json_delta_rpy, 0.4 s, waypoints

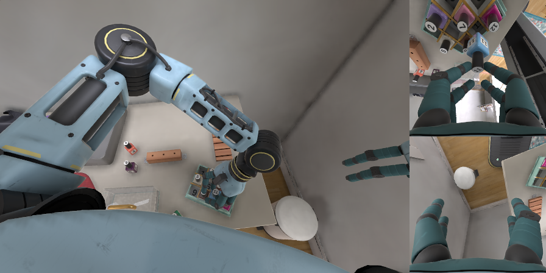R 317 -366 293, 0 0 -100, 0 100 0, 112, tips 19 -66 131, 19 66 131, -19 66 131, -19 -66 131. L 222 1 162, -29 41 -86, -81 -58 0, 17, tips 19 16 131, 19 -17 131, -19 -13 130, -19 14 130. Base. Camera 119 -14 644, 51 14 -85, 23 -97 -2

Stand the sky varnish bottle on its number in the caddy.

{"right": {"position": {"x": -0.3, "y": 0.3, "z": 0.3}, "rotation": {"roll": 0.0, "pitch": -0.3, "yaw": 0.0}, "thumb": {"thumb_x": 0.0, "thumb_y": 0.1, "thumb_z": 0.0}, "index": {"index_x": 0.0, "index_y": -0.1, "index_z": 0.0}, "middle": {"middle_x": 0.0, "middle_y": -0.1, "middle_z": 0.0}, "ring": {"ring_x": 0.0, "ring_y": 0.1, "ring_z": 0.1}}, "left": {"position": {"x": 0.1, "y": -0.9, "z": -46.8}, "rotation": {"roll": -0.4, "pitch": -0.1, "yaw": -0.5}, "grip": 0.00, "thumb": {"thumb_x": 0.0, "thumb_y": -7.8, "thumb_z": -2.6}, "index": {"index_x": 0.0, "index_y": 12.2, "index_z": -4.6}, "middle": {"middle_x": 0.0, "middle_y": 6.4, "middle_z": -2.4}, "ring": {"ring_x": 0.0, "ring_y": -6.9, "ring_z": -1.9}}, "base": {"forward": 0.5, "left": 0.1, "turn_left": 0.0}}
